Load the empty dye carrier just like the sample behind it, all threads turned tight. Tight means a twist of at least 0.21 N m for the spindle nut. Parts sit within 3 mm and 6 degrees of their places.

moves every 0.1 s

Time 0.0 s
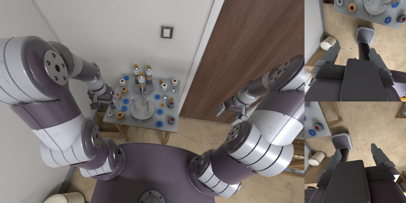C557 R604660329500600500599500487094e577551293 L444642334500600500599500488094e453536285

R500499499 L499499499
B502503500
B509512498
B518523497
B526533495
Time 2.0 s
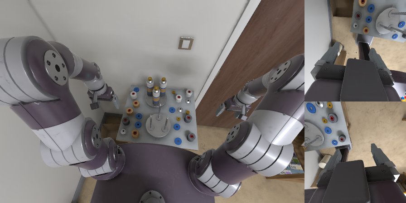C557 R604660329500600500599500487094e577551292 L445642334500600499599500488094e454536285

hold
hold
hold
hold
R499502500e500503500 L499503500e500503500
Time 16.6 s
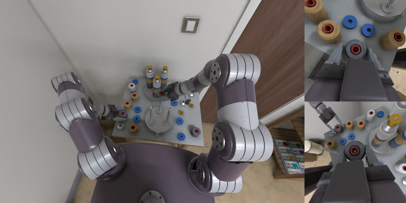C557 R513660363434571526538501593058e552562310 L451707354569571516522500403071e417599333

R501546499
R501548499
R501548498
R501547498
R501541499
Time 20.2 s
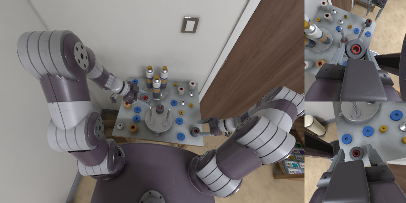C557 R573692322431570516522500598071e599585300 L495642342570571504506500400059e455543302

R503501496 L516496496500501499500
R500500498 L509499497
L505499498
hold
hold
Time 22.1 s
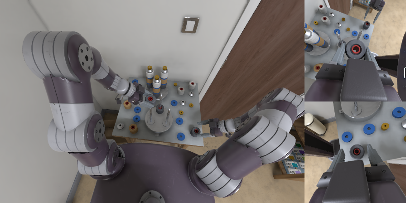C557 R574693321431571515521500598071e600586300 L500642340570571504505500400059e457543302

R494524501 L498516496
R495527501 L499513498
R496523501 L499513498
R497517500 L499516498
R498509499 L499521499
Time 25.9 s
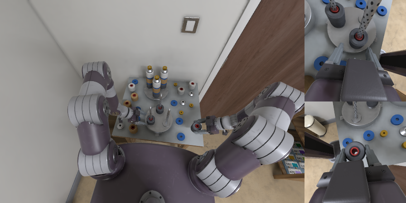C557 R567687323432571515522500598059e595582301 L489698340570571504505500400071e448589337

R478451506 L462487512
R476454507 L465490513
R474455508 L470495513
R472456509 L478499510
R471458509 L485502506
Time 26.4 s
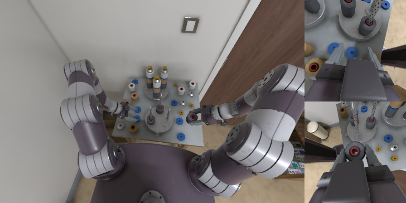C557 R553663328432571515521500598059e580561297 L474695347571571503505500400071e435586335

R469459510 L491503503
R467460510 L496502500
R465464511
R463467512500500500500
R464473511 L500499500
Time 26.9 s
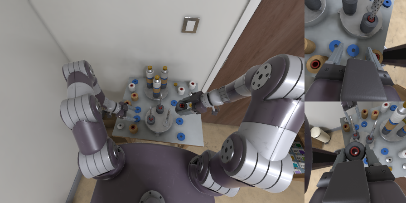C557 R535644334432572515521500598059e563548289 L472696348571571503505500400071e434587335

R468480510
R475489508
R482495506
R489499504
R495500502
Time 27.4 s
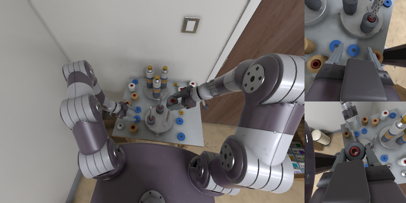C557 R524640338431571515521500598059e557545287 L472696348571571503505500400071e434587335

R498500500
hold
hold
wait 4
R502499499 L502499499
hold
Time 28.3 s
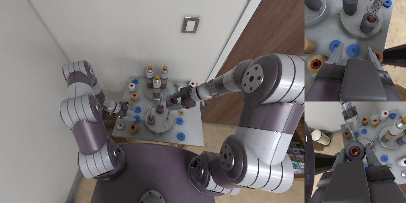C557 R524640338431571515521500598059e557545287 L472696348571571503505500400071e434587335

hold
hold
R499508498 L503508499500500500492
R497516499 L506517499
R498517500 L508523499
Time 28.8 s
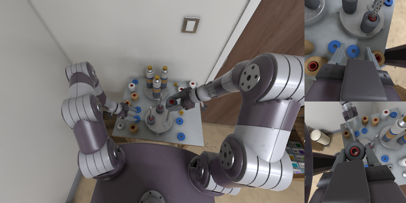C557 R523644338431571515521500598059e557547290 L473699348571571503505499400063e435590337

R500513499 L507525500
R501513498 L505522499501500500500
R500515498 L503516498
R500521498 L502510498
R500526499 L502505499
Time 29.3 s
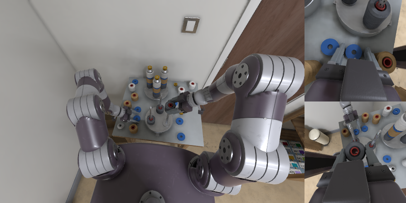C557 R523653338431571515521500598059e558552296 L476710348571570503505500400063e436600339

R501535499
R501543499
R501547499
R500547499
R500546499501500500500
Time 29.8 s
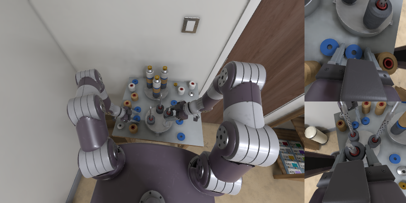C557 R523676338431571514521500598059e560569310 L476710348571571504505500400063e436601340

R500546499
R500541499 L500500499
R501534499
R501525499
R500517499
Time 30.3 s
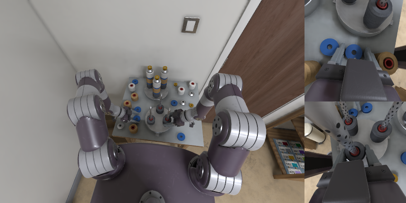C557 R523697338431571515521500598059e562588319 L476710347571571504505500400063e436601339

R500510499
R501506499
Re500504497 Le500500501
hold
L500499499
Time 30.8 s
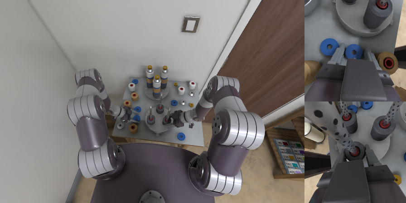C557 R524699338431571515521500598059e563590319 L476710347571571504505500400063e436600340

hold
R500500499500500500512 L501499500500500500480
hold
L500499499
hold
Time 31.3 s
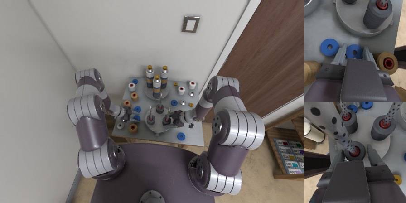C557 R523699338431571515521500598071e562591319 L476709347571571504505500400052e436600339

L500498499
R503499498 L501493499
R506499497 L501485499
R512499496 L501475499
R519498494 L502466498
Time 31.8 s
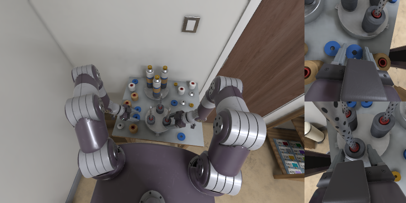C557 R527699337431571515521500598071e565590318 L476702347570571504505500400052e436594338

R527496490 L505456497
R533493484 L507450497
R536489475 L508447497
R533486468 L509447496
R526488466500500500500 L511447496
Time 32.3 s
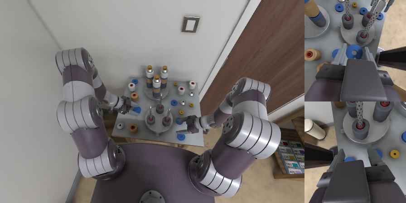C557 R544694325431571515521500598071e579586311 L479676346570571504506500400052e441570329

R519493468 L513447496
R513499476 L515449495
R509502484 L517450494
R506503491 L521452493
R503502495 L525456492
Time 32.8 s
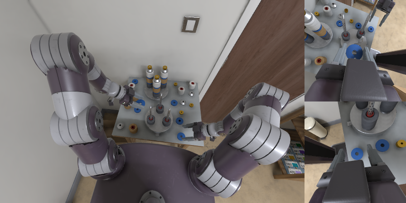C557 R550695316431571515521500598071e588585304 L489650344570571504505500400052e450549311

L528468491
L529482491
L523494493
L516501495
L509504497
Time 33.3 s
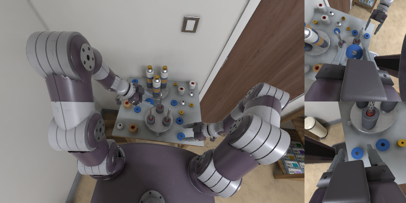C557 R550695316431571515521500598071e588585304 L501644340570571503505500400052e457544303

R500499499 L504503497
L501500498
hold
hold
hold
hold
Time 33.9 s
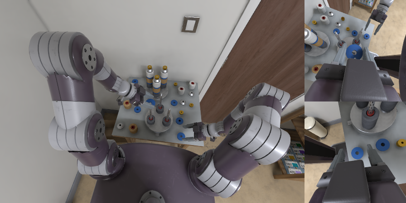C557 R550695316431571515521500598071e589585304 L501645340571571503505500400052e458544303

hold
R499499499
L499500498
R498499499
L499499499
hold
L499499499
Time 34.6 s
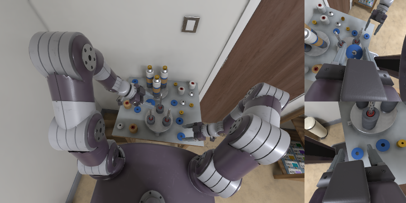C557 R549695316431571515521500598071e588585304 L501645340571571503505500400052e458544303

R500501499500500500497 L499500499
R498508499 L500505498
R496517500 L500509498
R495525500 L500511498
R495527501 L500512499
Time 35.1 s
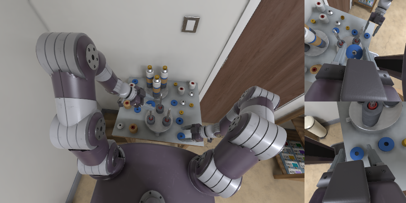C557 R548703316431571514521500598068e589592307 L501649339571571503505500400052e458546306

R496523500 L500513499
R498517499 L499515499
R499510499 L499519498
R499505500 L499524498
L499533499
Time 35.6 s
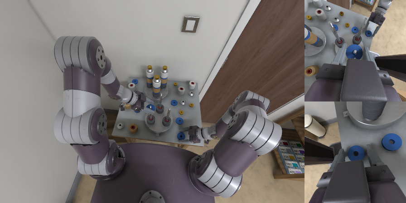C557 R547710316431571515521500598068e589601309 L501660339571571503505500400052e458552314

L499541499
L499544499
L499543499
L499538499
L499532498
